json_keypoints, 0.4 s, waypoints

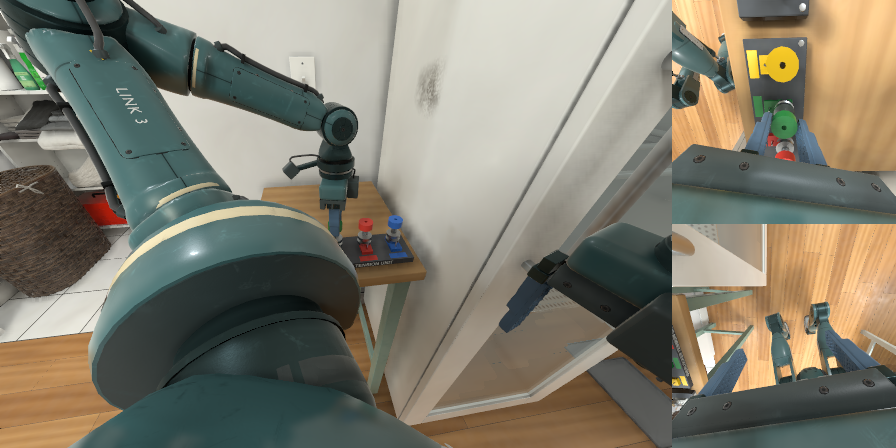R 283 56 167, 0 0 -100, 0 -100 0, 110. L 238 442 83, 0 0 -100, 53 85 0, 34. Base. Head 65 36. Camera 67 79 379, 34 73 -59, 90 -43 0
{"right": {"points": [282.8, 56.3, 287.2, 282.7, 121.3, 167.2, 282.7, -8.7, 167.2]}, "left": {"points": [237.6, 442.5, 203.5, 251.7, 465.2, 83.4, 223.3, 419.4, 83.5]}, "base": [0.0, 0.0, 0.000], "head": [1.130, 0.630]}

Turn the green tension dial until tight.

{"right": {"points": [282.8, 56.3, 286.8, 282.7, 121.3, 166.8, 282.7, -8.7, 166.8]}, "left": {"points": [236.9, 442.6, 203.3, 249.1, 461.8, 83.3, 224.6, 422.9, 83.3]}, "base": [0.3, -0.2, 0.000], "head": [1.129, 0.630]}
